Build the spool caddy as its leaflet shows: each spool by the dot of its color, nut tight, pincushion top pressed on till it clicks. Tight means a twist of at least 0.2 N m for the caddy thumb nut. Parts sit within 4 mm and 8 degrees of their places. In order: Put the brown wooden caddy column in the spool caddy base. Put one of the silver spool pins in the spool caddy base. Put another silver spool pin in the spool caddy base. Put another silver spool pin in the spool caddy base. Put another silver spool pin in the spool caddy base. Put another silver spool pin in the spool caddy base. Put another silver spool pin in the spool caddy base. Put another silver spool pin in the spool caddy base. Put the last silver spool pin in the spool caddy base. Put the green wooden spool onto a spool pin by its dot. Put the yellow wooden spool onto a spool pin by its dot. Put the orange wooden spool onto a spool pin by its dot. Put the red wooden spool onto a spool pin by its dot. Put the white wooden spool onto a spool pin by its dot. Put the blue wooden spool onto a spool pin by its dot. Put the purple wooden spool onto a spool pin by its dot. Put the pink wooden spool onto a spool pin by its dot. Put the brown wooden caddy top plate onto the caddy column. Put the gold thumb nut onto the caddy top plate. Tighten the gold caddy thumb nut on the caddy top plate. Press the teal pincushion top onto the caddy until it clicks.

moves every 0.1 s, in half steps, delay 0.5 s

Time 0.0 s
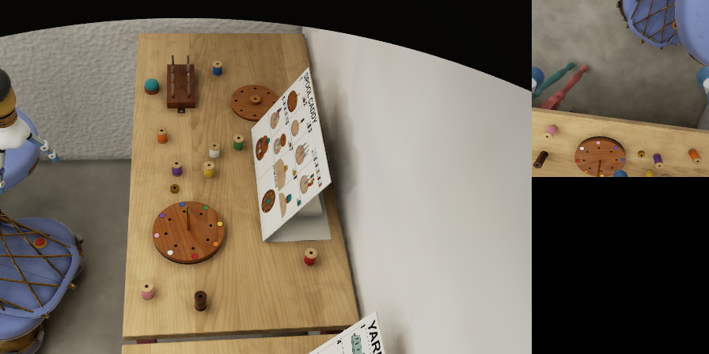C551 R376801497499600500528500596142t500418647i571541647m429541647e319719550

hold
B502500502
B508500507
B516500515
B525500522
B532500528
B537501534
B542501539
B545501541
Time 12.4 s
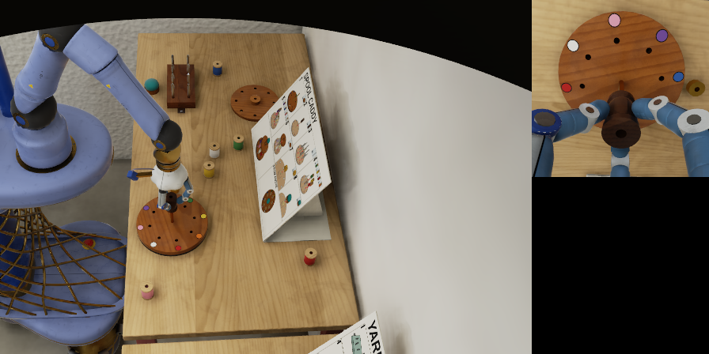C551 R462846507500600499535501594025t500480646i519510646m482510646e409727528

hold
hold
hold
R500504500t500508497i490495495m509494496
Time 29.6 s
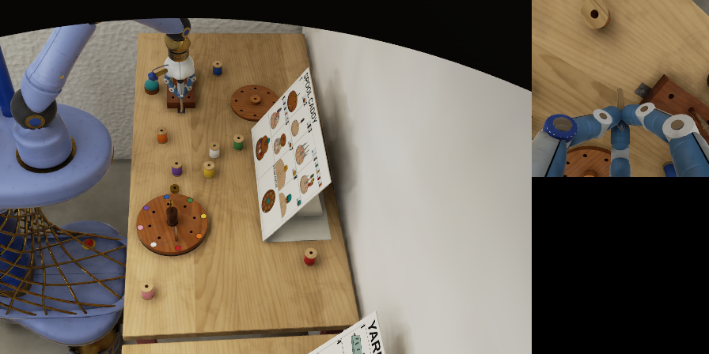C551 R460844603501600500485500599002t500492646i508505646m491505646e417731559

R479494389498508501500
R480494391498508501500
R479494389498508501500
R480496391498506501500
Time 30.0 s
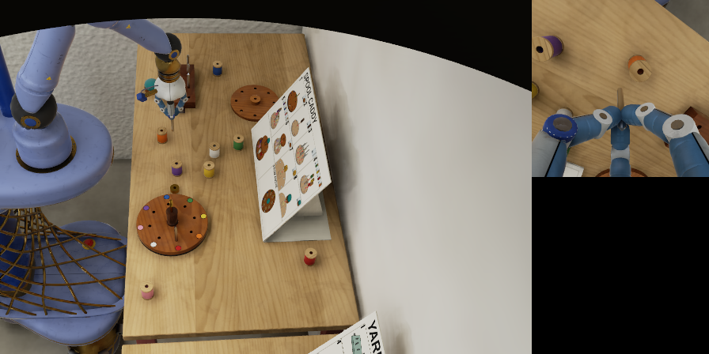C551 R455843580500600501489499599002t500493646i508505646m491505646e407725549

R485496391498506501500
R490494388497508499500
R494494388498508501500
R501494387496506502500
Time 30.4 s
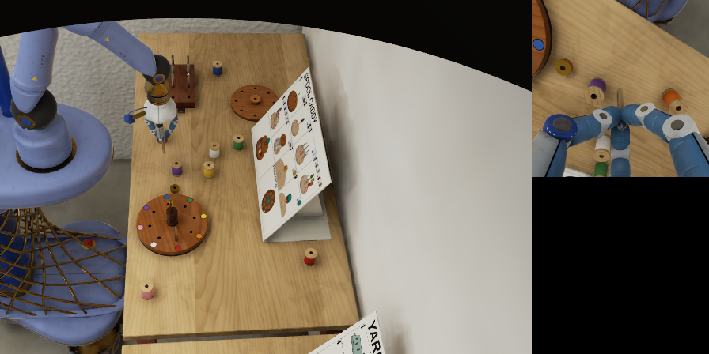C551 R451842557500600501495499600002t500493646i508505646m491505646e397721544

R510496387496506502500
R517496388497506499500
R524498393497506499500
R529506398498506501500
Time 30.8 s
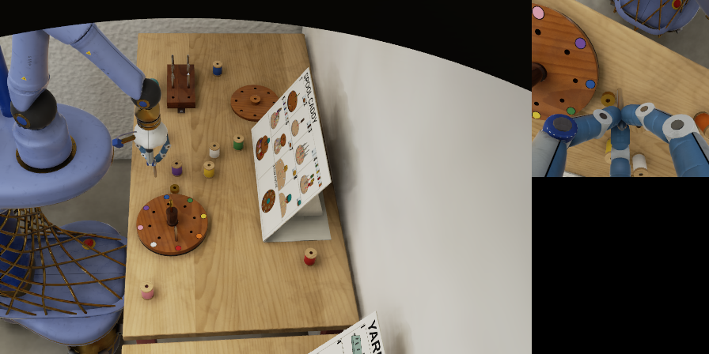C551 R448841537500600501500499600002t500493646i508505646m491505646e391720540

R527520412498504501500
R520530434497502499500
R512534462497502499500
R507530483
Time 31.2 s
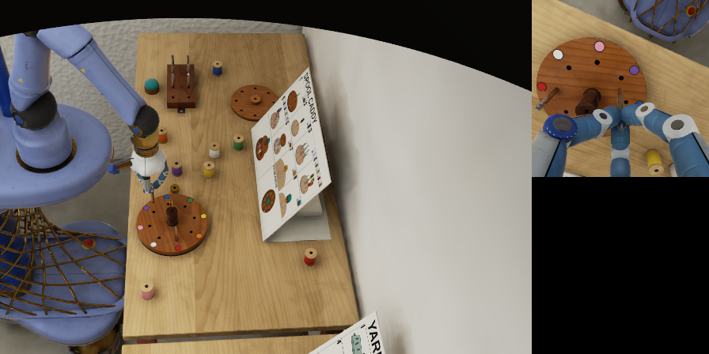C551 R449841514500600501504499600002t500492646i508505646m491505646e394721534

R504518495
hold
R500500500
hold
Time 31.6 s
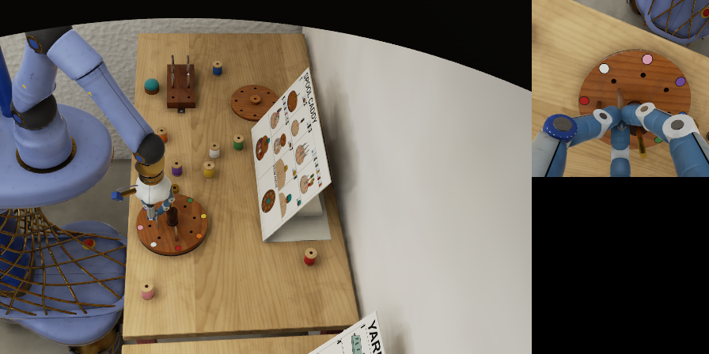C551 R453845495500600501508499600002t500492646i508505646m491505646e402725524

R500502500
R499510498503500501500
R501516497505500502500
R501518497505500502500
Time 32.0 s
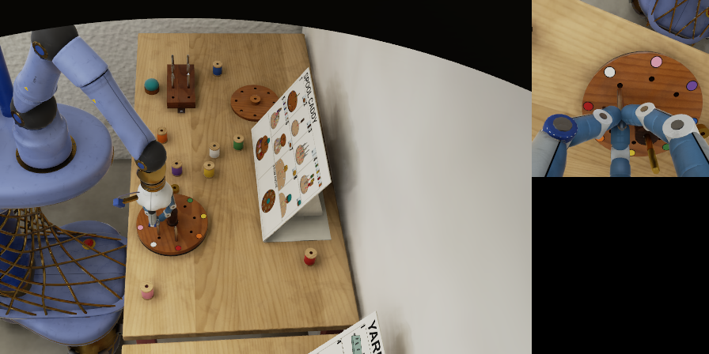C551 R454848493500600500508500600002t500492646i508505646m491505646e405727522

R500516500
R500514500
R500514500
R500514500
R500514500
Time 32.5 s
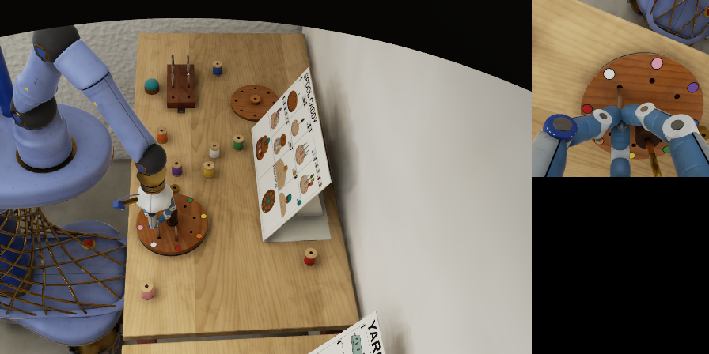C551 R454850493499600501508499600002t500493646i508505646m491505646e407728520

R500508500
R500502500
hold
hold
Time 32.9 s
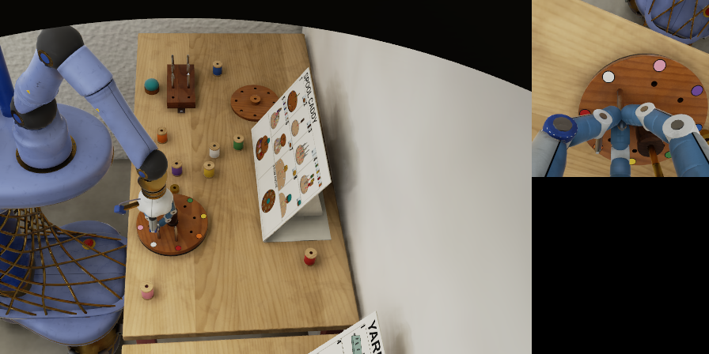C551 R454854493499600503508497600002t500492646i508505646m491505646e409730518

R500502500t500504498i493497496m507496496
R500504500t500501500i499500500m501500500
R500504500t500499500i501500500m499500500
Rt500498500i501501500m499501500
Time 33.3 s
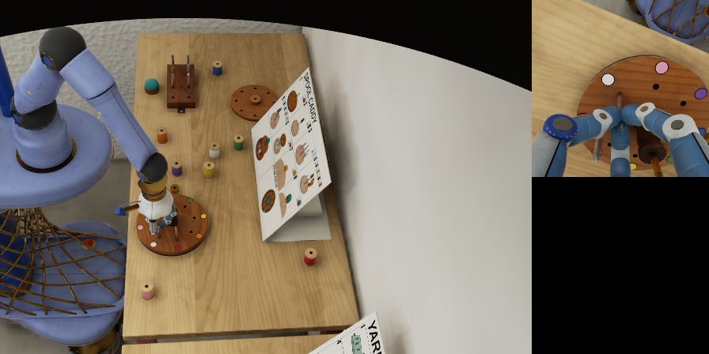C551 R454856493499600503508497600002t500492646i508505646m491505646e410731518

Ri502501500m498501500
Rt500497500i502501500m498501500
Rt500497500i503502500m497502500
R500496500t500496500m498501500
R500478500t500496500i502501500m499501500
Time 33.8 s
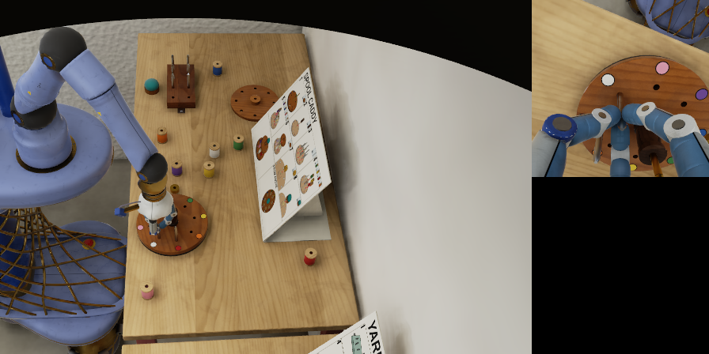C551 R454856493499600503508497600005t500491646i510505647m489506646e410731517

R499458503
R497442513
R495438525500496500500t500497500i502502500m498501500
R491444552500494500500
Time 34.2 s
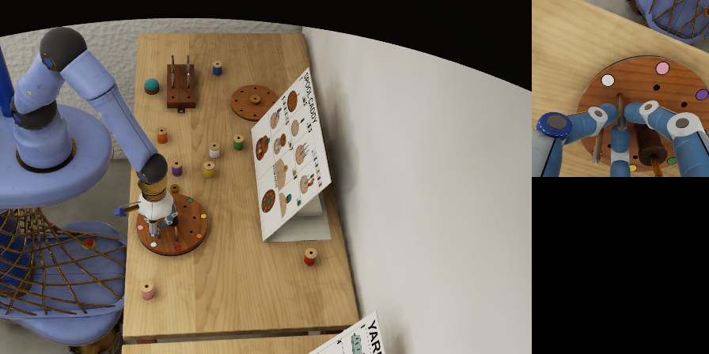C551 R454856493499600503508497600011t500488646i512507647m487507646e410731517

R486456577500492500500i502501500
R479474596500490500500
R479490608501490502500
R479500612503488501500
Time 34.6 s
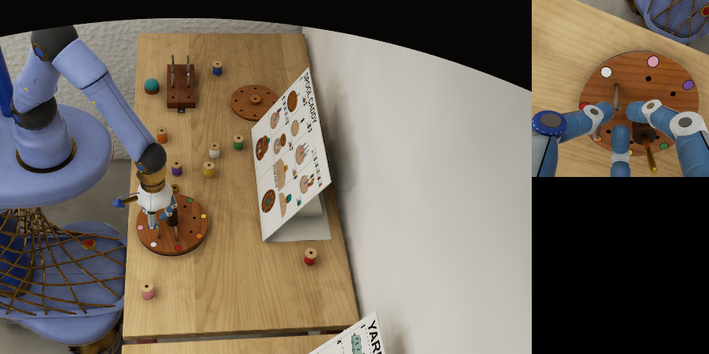C551 R454849494499600503508497600015t500484646i513507647m486508646e405728521

R479504612502488499500
R477506613500486500500
R478508615501486502500
R481510616503486501500
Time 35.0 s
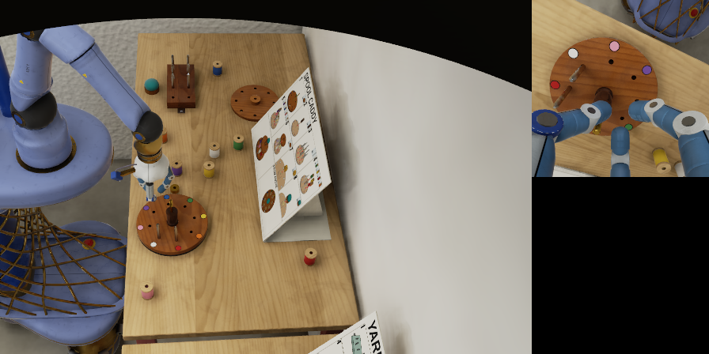C551 R451839509500600502502498600020t500482646i515509647m485509646e396722531

R484508614502486499500
R486508617502484499500
R492508616503484501500
R498508615503484501500
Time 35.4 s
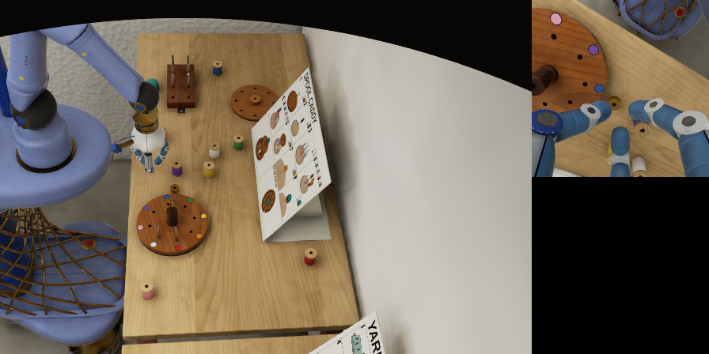C551 R446840535500600501492499600020t500482646i515509647m484509646e389720540

R501508616503486501500
R505508619502486499500
R508510617502486499500
R513510617503486501500
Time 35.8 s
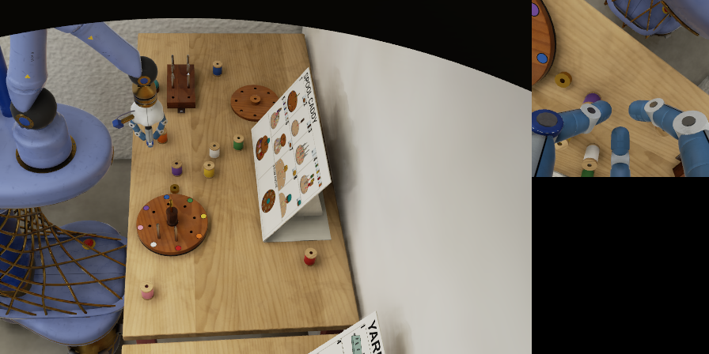C551 R443842559500600500481500598020t500482646i515509647m484509646e389720544

R516508615503486501500
R516508615502486499500
R516508615502488499500
R515508613502488499500
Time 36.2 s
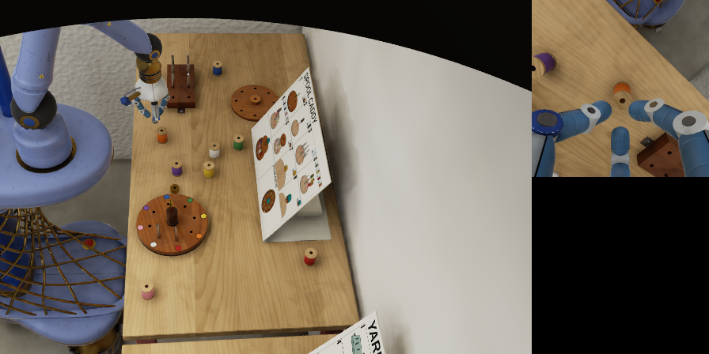C551 R444843583500600500471500596020t500482646i515509647m484509646e397722548

R517508608502490499500
R514508598502492499500
R512506581502494499500
R509504558
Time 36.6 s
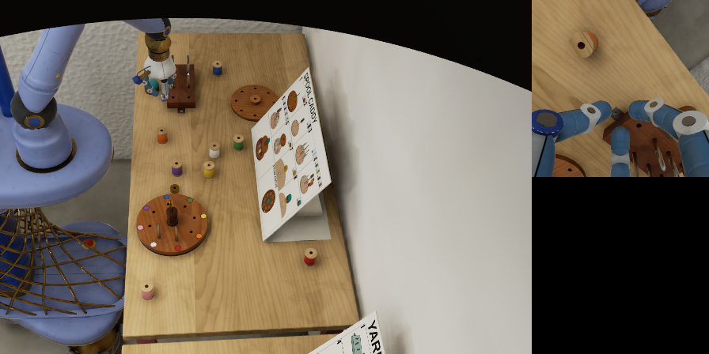C551 R447845608500600500461500592020t500482646i515509647m484509646e410728557

R507504539502498499500
R504502521
hold
hold
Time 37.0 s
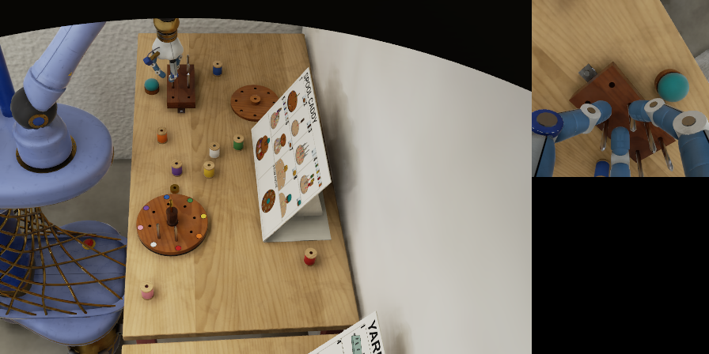C551 R451846630499600500455500589020t500482646i515509647m484509646e420736569

hold
R500512500
R499524498
R499530498
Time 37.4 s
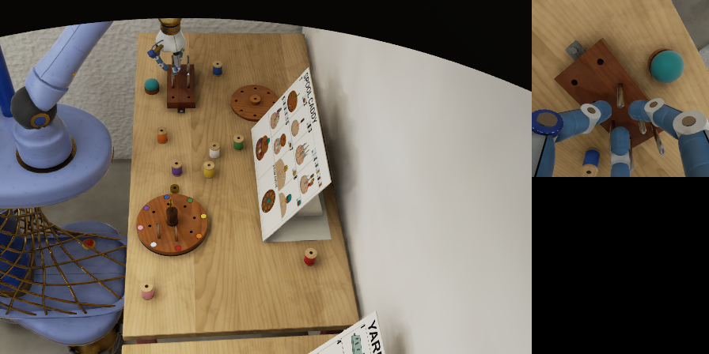C551 R452847637500600500454500589020t500482646i515509647m484509646e423741575

R499530498t500502500i497499500m502499500
R500526500t500504500i496498500m504498500
R500518500i496497500
R502508499t500504500i495497500m504498500
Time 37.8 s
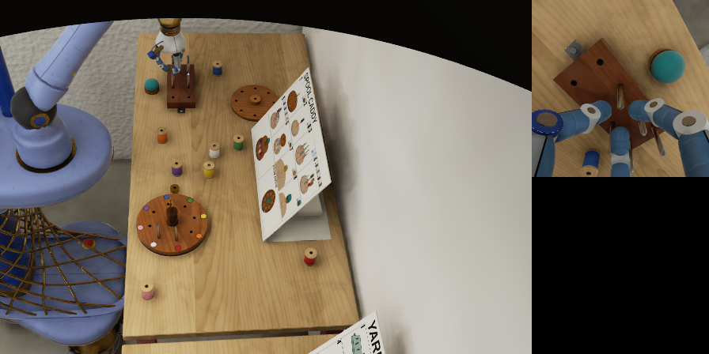C551 R452849637500600500454500589020t500482646i515509647m484509646e423741575

Rt500504500i495497500m504498500
Rt500504500i495497499m504498500
Rt500504500i495497499m504498500
Rt500500499i498499499m501499499
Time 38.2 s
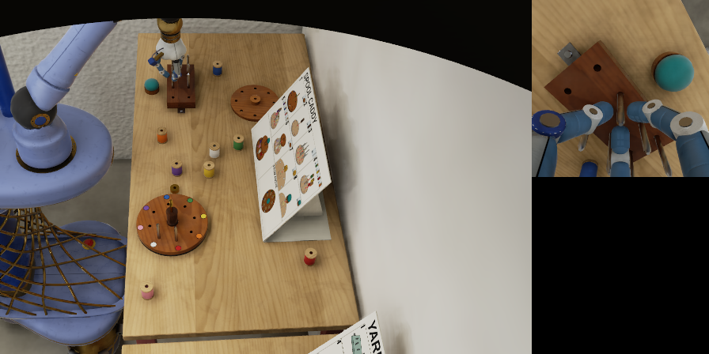C551 R452854637500600500454500589016t500484646i514508647m486508646e425744577

R499496498t500504498i493496496m506496496
R499482498t500508496i489494493m511493493
R499464498t500510495i487493491m513493492
R503460492
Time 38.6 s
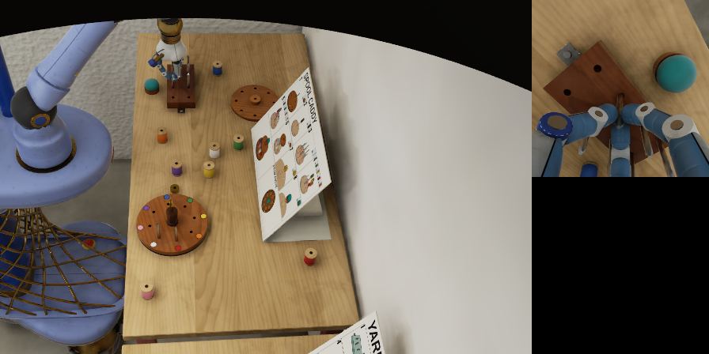C551 R452855637500600500454500589006t500488646i509505647m490506647e425744577

R507466478i488493492
R516474452
R523482423m512493492
R529490404
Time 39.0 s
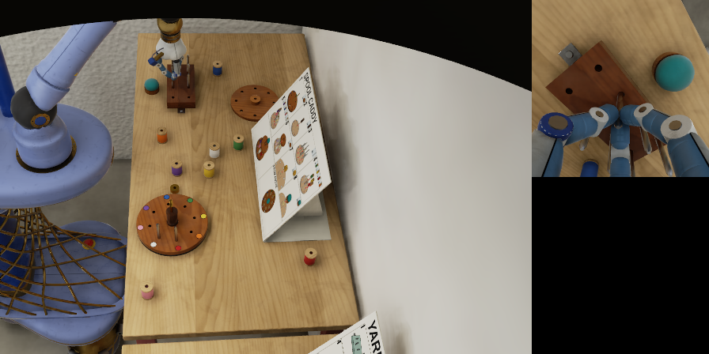C551 R452853636500600500454500589003t500489646i507504646m491505646e424743577

R532494396
R533496393497500499500
R533498393
R533500393
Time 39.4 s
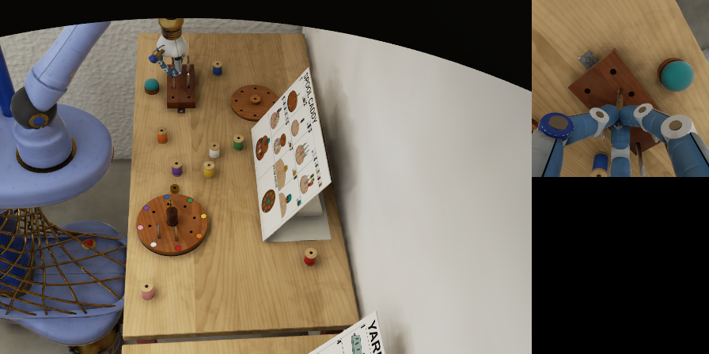C551 R454846629500600501454500589003t500490646i507504646m491505646e422739571

R533498393
R535498392
R535500392
R533500393
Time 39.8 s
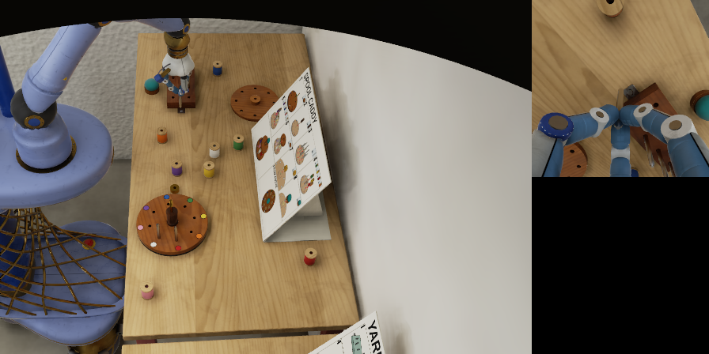C551 R460845610500600501454500589002t500490646i507503646m492505646e420733559

R532498391
R532498391
R532498391
R529500391
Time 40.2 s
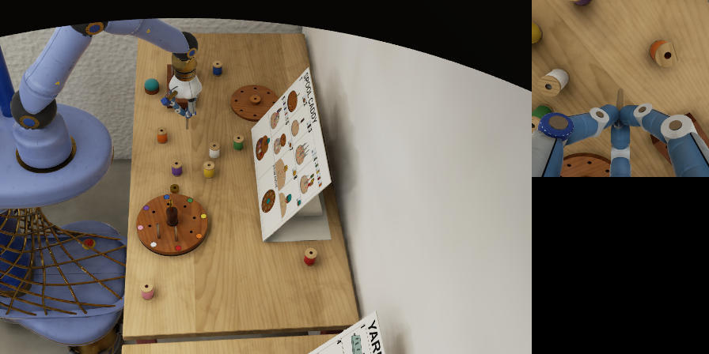C551 R467845584500600500454500589002t500490646i507503646m492505646e417730548

R525500391499502498500
R520498389
R514498387t500510495i488494493m511492493
R508500388
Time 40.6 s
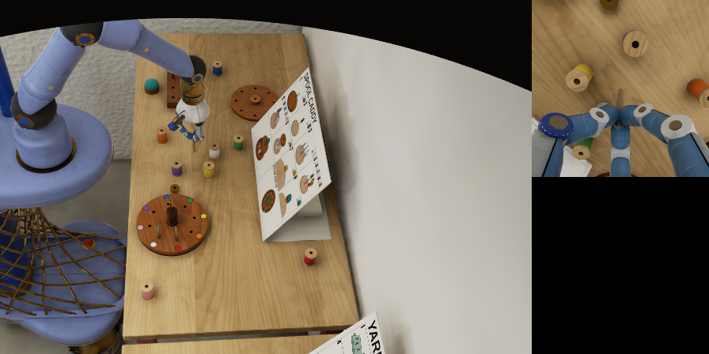C551 R474845561500600500454500589002t500490646i507503646m492505646e416730539

R500500390
R491500390
R486500393
R486504406
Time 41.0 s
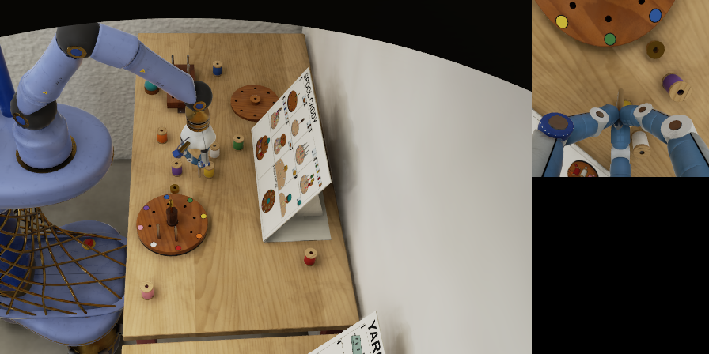C551 R479845538500600501455500589002t500490646i507503646m492505646e416731529

R487508421
R491514448
R494518471
R498514487
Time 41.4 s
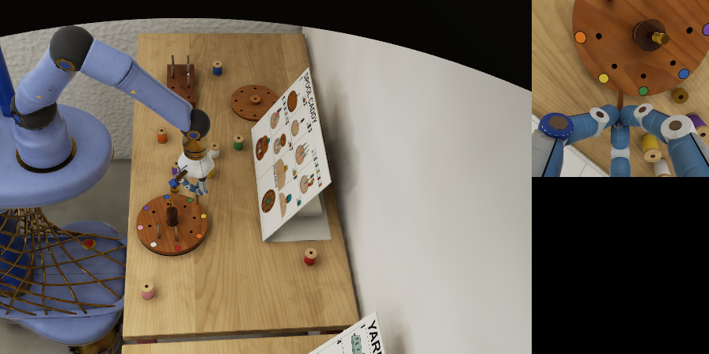C551 R478845514500600501455499589002t500490646i507504646m491505646e414732520

hold
hold
R499498503498500501500
hold
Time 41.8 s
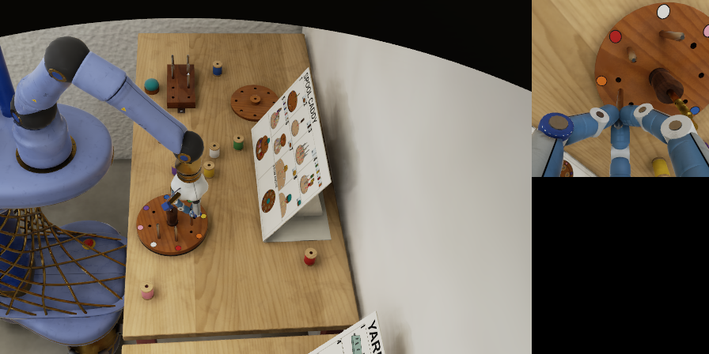C551 R475847500500600501455500589002t500490646i507504646m491505646e413734513

hold
R500508500497500499500
R499518503492500497500
R499518503
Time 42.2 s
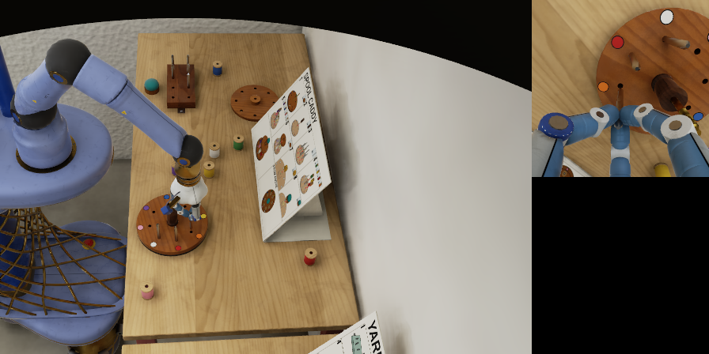C551 R475848499500600500455500589002t500490646i507504646m491505646e413735512

R501514502
R500514500
R500516500
R498516501
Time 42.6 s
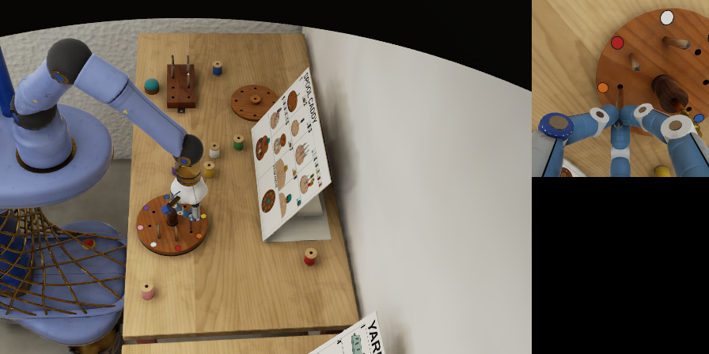C551 R475849499500600499454501589002t500490646i507504646m491505646e414735513

R500512500
R500506500
R500502500
hold
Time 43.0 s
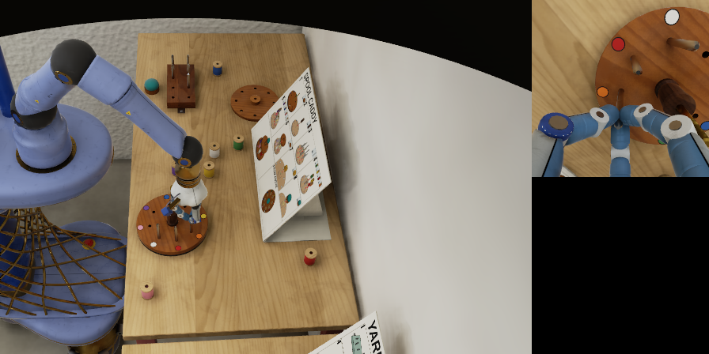C551 R475853499501600496455504589002t500490646i507504646m491505646e415736513

hold
R500502500t500505497i494497497m506496497
R500504500t500501500i499500500m501500500
R500504500t500499500i501500500m499500500
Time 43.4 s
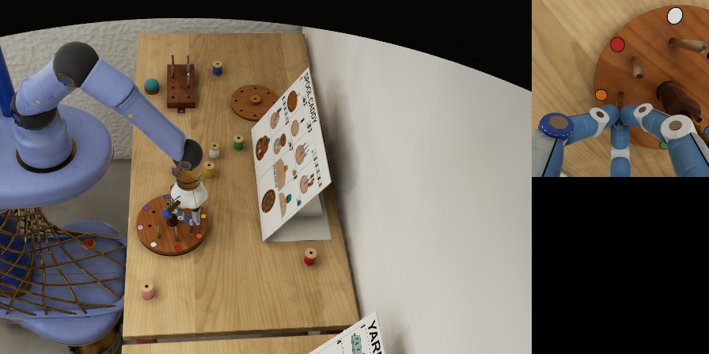C551 R475855499501600496455504589002t500490646i507504646m491505646e417737513

Rt500498500i501501500m499501500
Rt500498499i502501499m498501499
Rt500497500i502501500m498501500
Ri502501500m498501500
R500496500i504502500
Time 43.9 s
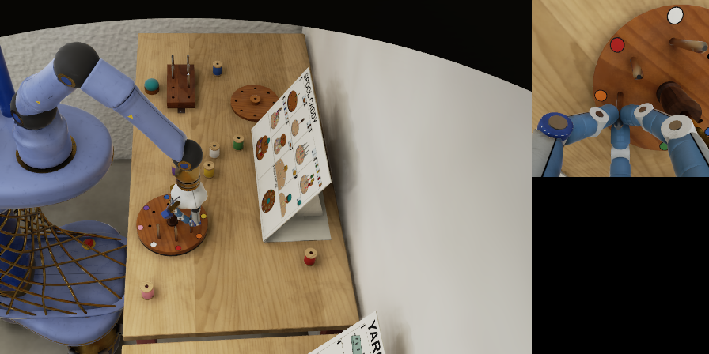C551 R475856499501600496455504589004t500489646i508504646m491505646e417737513

R500480500i504502500m498501500
R498460501
R498444510t500499501i502501501
R498438523t500497501i503502501m497502501
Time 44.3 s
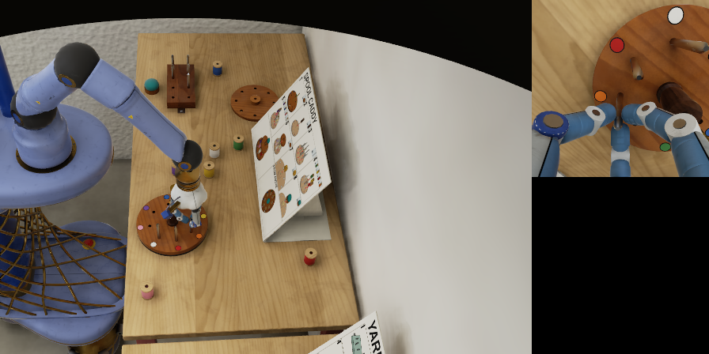C551 R475856499501600496455504589009t500486646i509505646m489507646e417737513

R497444547501502502500t500497500
R494458568503504501500
R494474589503506501500
R490486604
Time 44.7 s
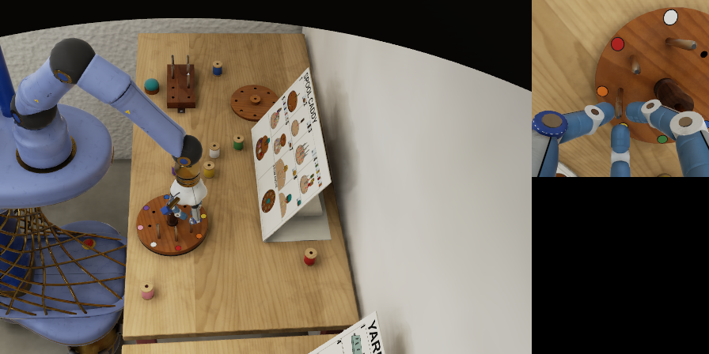C551 R475851499501600496455504589014t500485646i513507646m487508646e415735514

R490496608501504502500
R490504608503506501500
R490508608503508501500
R491506610502506499500
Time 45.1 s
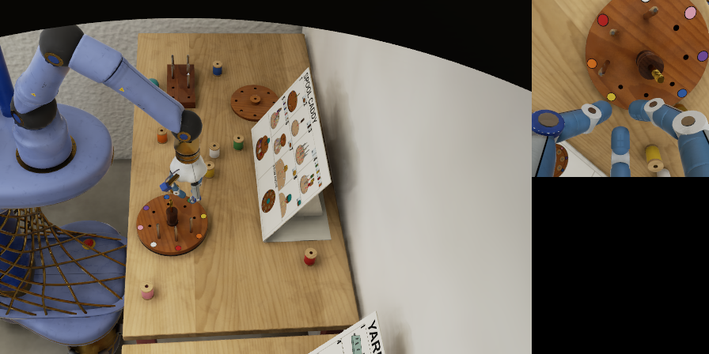C551 R474840511501600497456504590020t500482646i516509647m485509647e409730521

R490506613503506501500
R490508608503508501500
R490508608503508501500
R489506609503506501500
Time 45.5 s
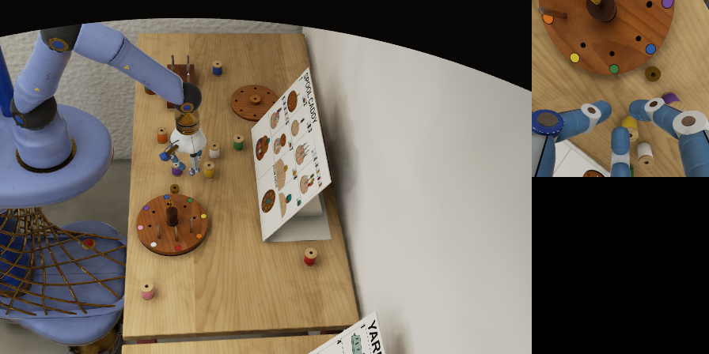C551 R472840534501600497460503592020t500482646i516509647m484509647e408727529

R489506611503506501500
R491508610503508501500
R490508608503508501500
R489508609502506499500
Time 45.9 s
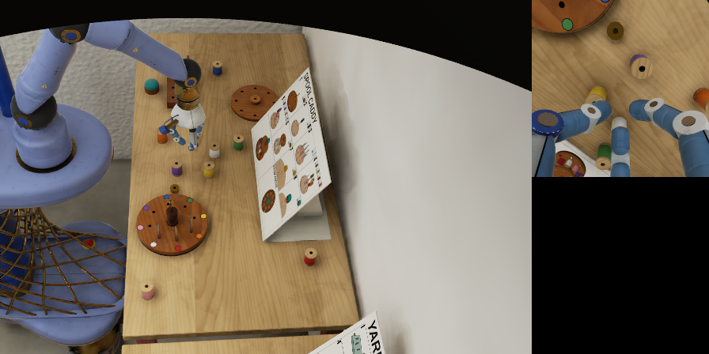C551 R471841557501600497465503594020t500482646i516509647m484509647e411727537

R489508609502506499500
R489506611503506501500
R492506607503506501500
R492508607502506499500
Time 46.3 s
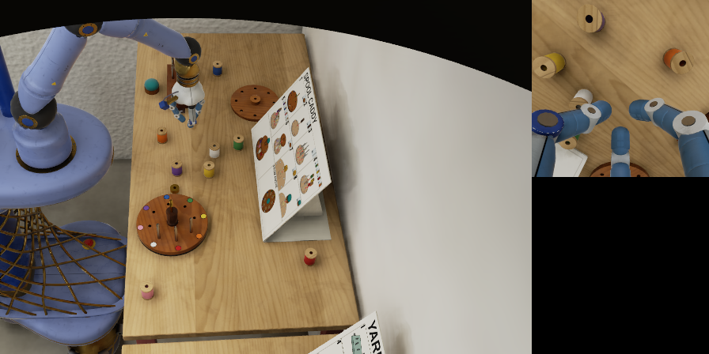C551 R469843581500600498471502596020t500482646i516509647m484509647e415729545

R490508608502504499500
R488506605502504499500
R491506592504504498500
R494506575
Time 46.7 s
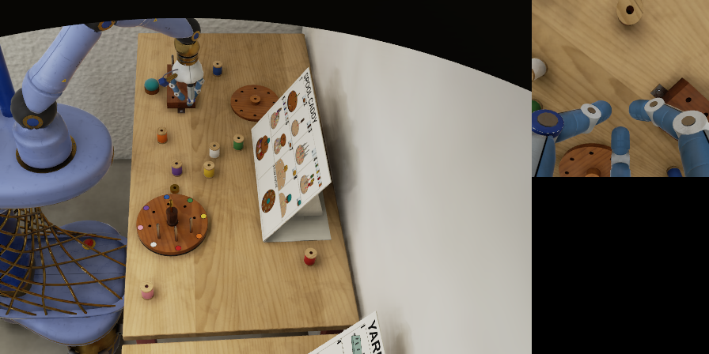C551 R467844604500600499475501597020t500482646i516509647m484509647e421733556

R494504555502502499500
R496502536
R498500519
hold
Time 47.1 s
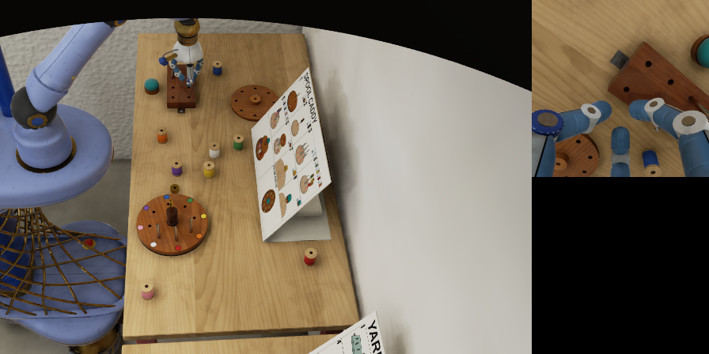C551 R465846626500600499478501598020t500482646i516509647m484509647e426740569

hold
hold
R498512501
R498524501
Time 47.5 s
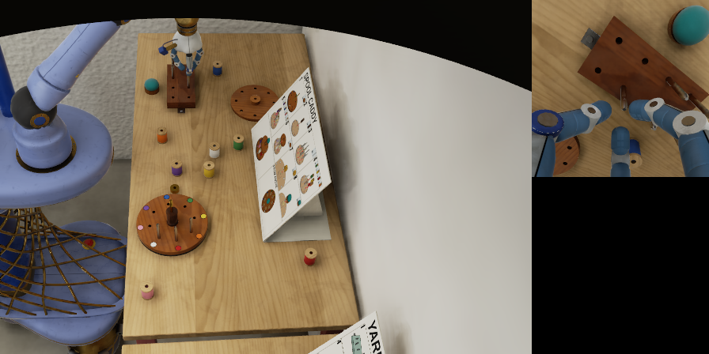C551 R464847637500600499480501598020t500482646i516509647m484509647e427745576

R498532501
R500532500t500502501i497498500m503498500
R500526500t500504501i495497500m505497500
R500518500t500505500i495497500
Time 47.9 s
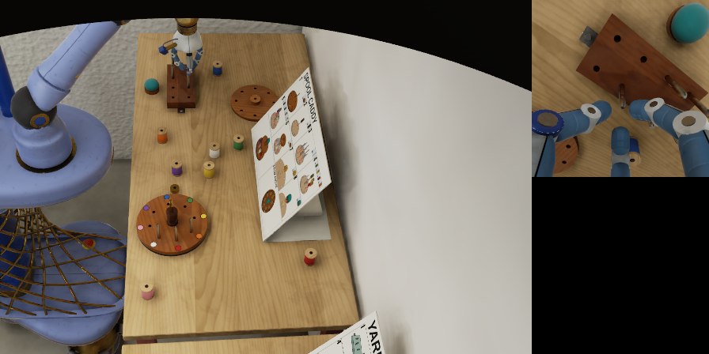C551 R464847637500600500480500598020t500482646i516509647m484509647e427745577

Rt500506499i494497499m505497499
R500502500t500506499i494497499m505497499
Rt500505500i495497500m505497500
Rt500500499i499499500m501500500
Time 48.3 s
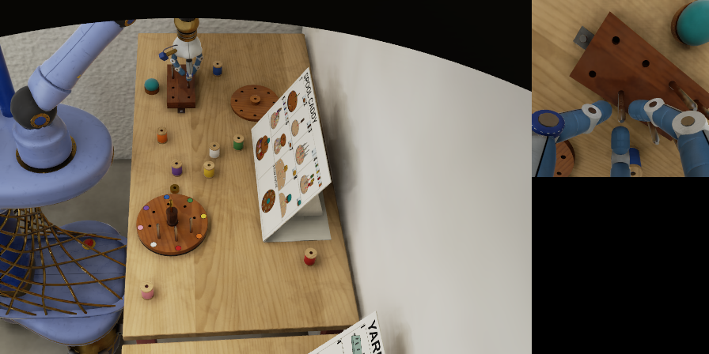C551 R464854638500600500480500598018t500483647i515508647m485509647e429748578

Rt500504498i494497496m506497496
R500498500t500508495i489494492m511494492
R500482500t500511494i486492490m513492491
R499464498i487493491
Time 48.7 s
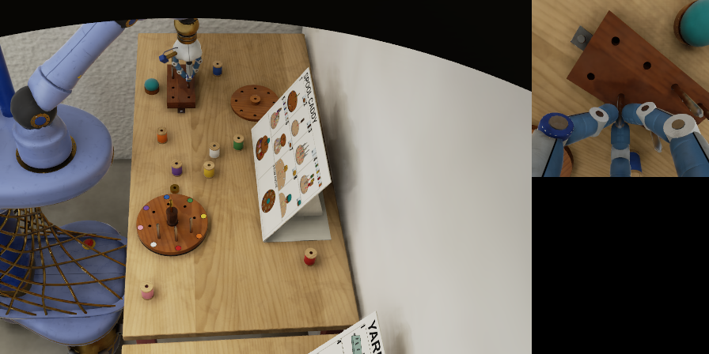C551 R464855638500600500480500598005t500489647i509505647m490506647e429749579

R497460490i487493492
R498466479t500509495
R496474453501506502500
R492482428501510502500
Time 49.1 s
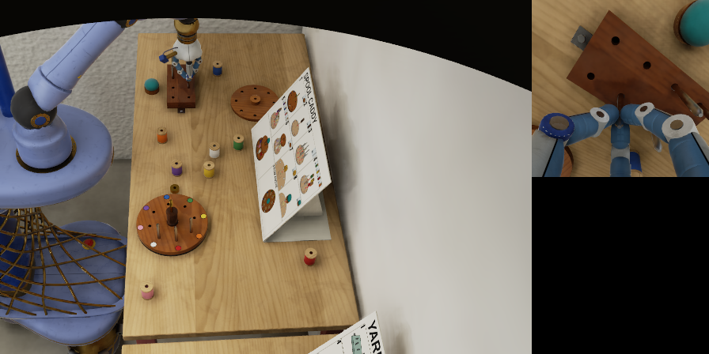C551 R464855638500600500480500598003t500490646i508504646m492505646e429749579

R489488409500514500500
R487492396498518501500
R488496389498520501500
R488498389498522501500
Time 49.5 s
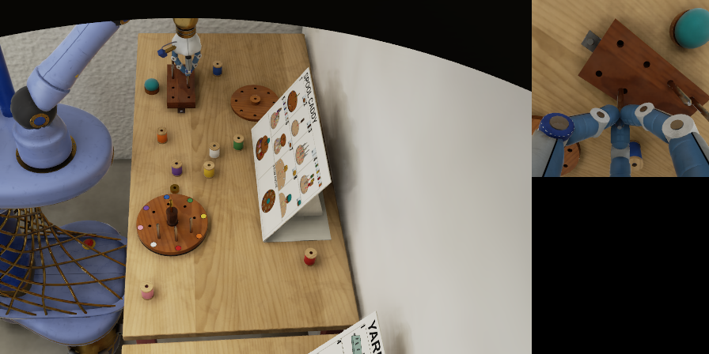C551 R464847635500600500480500598003t500490646i508504646m492505646e427745576

R487498392498522501500
R487498392498524501500
R489498391498526501500
R490498393499526503500
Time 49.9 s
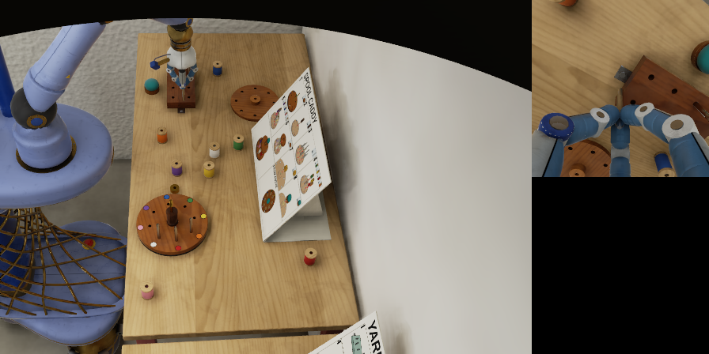C551 R461845615500600500491500600003t500490646i508504646m492505646e421736565

R487498392499526503500
R487498392498526501500
R487498392497526499500
R487500392498526501500
